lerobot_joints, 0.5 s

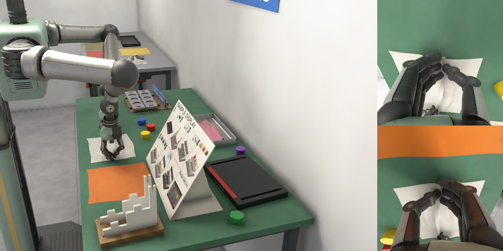R joints 88 28 -121 123 -64 -17 1, 344 -124 837, -2 0 -100, -100 -1 2, 0, tips 0 -7 142, 23 6 146, 0 10 146, -23 5 145. L joints 87 20 -119 118 -64 -13 5, 349 76 838, -5 0 -100, 100 1 -5, 0, tips 0 14 143, 23 -6 145, 0 -4 147, -23 3 145. Torso joints 787. Base. Camera 274 -1506 1617, 26 87 -43, 96 -28 1
{"right_j1.pos": 87.6, "right_j2.pos": 28.0, "right_j3.pos": -120.6, "right_j4.pos": 123.1, "right_j5.pos": -63.6, "right_j6.pos": -17.2, "right_j7.pos": 1.0, "right_grip.pos": 0, "right_thumb_x.pos": 0.0, "right_thumb_y.pos": -7.0, "right_thumb_z.pos": 142.4, "right_index_x.pos": 23.0, "right_index_y.pos": 5.6, "right_index_z.pos": 145.5, "right_middle_x.pos": 0.0, "right_middle_y.pos": 10.4, "right_middle_z.pos": 145.8, "right_ring_x.pos": -23.0, "right_ring_y.pos": 4.6, "right_ring_z.pos": 145.4, "left_j1.pos": 87.3, "left_j2.pos": 19.8, "left_j3.pos": -118.7, "left_j4.pos": 117.9, "left_j5.pos": -64.0, "left_j6.pos": -12.8, "left_j7.pos": 5.4, "left_grip.pos": 0, "left_thumb_x.pos": 0.0, "left_thumb_y.pos": 13.6, "left_thumb_z.pos": 143.0, "left_index_x.pos": 23.0, "left_index_y.pos": -5.9, "left_index_z.pos": 145.1, "left_middle_x.pos": 0.0, "left_middle_y.pos": -4.0, "left_middle_z.pos": 146.7, "left_ring_x.pos": -23.0, "left_ring_y.pos": 3.0, "left_ring_z.pos": 145.1, "t1.pos": 786.7, "forward.pos": 0.0, "left.pos": 0.0, "turn_left.pos": 0.0}

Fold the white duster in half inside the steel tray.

{"right_j1.pos": 88.8, "right_j2.pos": 28.2, "right_j3.pos": -119.9, "right_j4.pos": 124.9, "right_j5.pos": -64.8, "right_j6.pos": -16.9, "right_j7.pos": 2.7, "right_grip.pos": 0, "right_thumb_x.pos": 0.0, "right_thumb_y.pos": -5.8, "right_thumb_z.pos": 141.8, "right_index_x.pos": 23.0, "right_index_y.pos": 6.3, "right_index_z.pos": 144.7, "right_middle_x.pos": 0.0, "right_middle_y.pos": 7.6, "right_middle_z.pos": 145.2, "right_ring_x.pos": -23.0, "right_ring_y.pos": 4.3, "right_ring_z.pos": 145.4, "left_j1.pos": 88.5, "left_j2.pos": 20.2, "left_j3.pos": -118.0, "left_j4.pos": 120.2, "left_j5.pos": -64.9, "left_j6.pos": -13.6, "left_j7.pos": 7.4, "left_grip.pos": 0, "left_thumb_x.pos": 0.0, "left_thumb_y.pos": 12.6, "left_thumb_z.pos": 142.7, "left_index_x.pos": 23.0, "left_index_y.pos": -5.8, "left_index_z.pos": 145.1, "left_middle_x.pos": 0.0, "left_middle_y.pos": 1.7, "left_middle_z.pos": 145.3, "left_ring_x.pos": -23.0, "left_ring_y.pos": 3.8, "left_ring_z.pos": 145.0, "t1.pos": 786.5, "forward.pos": 0.1, "left.pos": 0.0, "turn_left.pos": 0.0}
